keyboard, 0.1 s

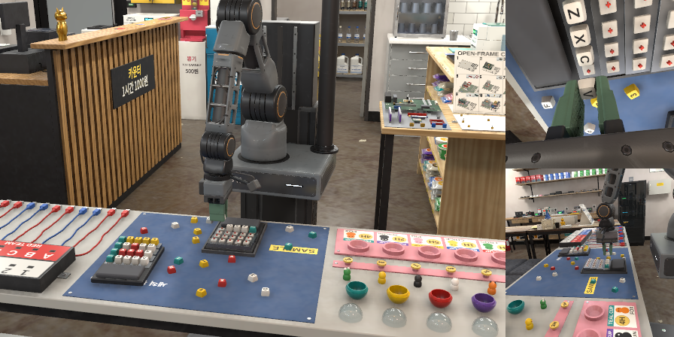R -86 593 1407, 0 100 0, -19 0 -98, 17. Base. Camera 651, 0 31 95, 100 0 0

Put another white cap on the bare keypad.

> f9 x3
